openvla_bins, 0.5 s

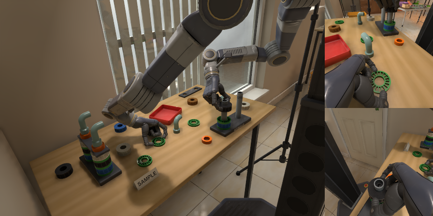R 261 -7 860, 55 84 2, -63 43 -65, 31, tips 16 16 111, 15 80 114, 6 45 63, -10 43 56, -22 42 51. L -14 144 875, 45 89 -6, -78 36 -52, 33, tips 16 -14 111, 16 -79 111, 6 -44 64, -10 -41 57, -21 -41 52. Base. Camera 534, -9 -88 -46

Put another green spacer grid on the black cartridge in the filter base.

131 157 143 128 128 128 82 128 122 130 127 135 130 128 128 128 128 128 128 128 128 128 128 125 126 128 128 128 44 128 128 128 128 128 128 128 128 128 127 127 127 128 127 127 128 128 128
